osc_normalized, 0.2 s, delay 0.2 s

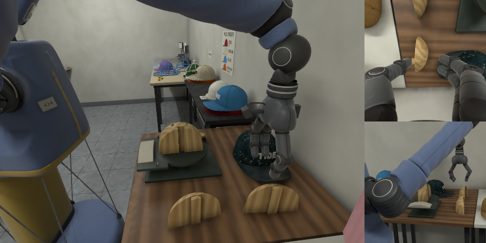R 908 -283 154, -1 1 -100, -9 100 1, 65, tips 0 -45 176, 15 43 178, -15 43 178. Base. Camera 723 -715 469, -7 90 -42, 100 7 -3

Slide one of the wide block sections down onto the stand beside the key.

[0.005, -0.006, -0.011, -0.003, 0.008, -0.014, 0.14, 0.000, 0.000, 0.000, 0.000, 0.000, 0.000, 0.000, 0.000, 0.000, 0.000, 0.000, 0.000]
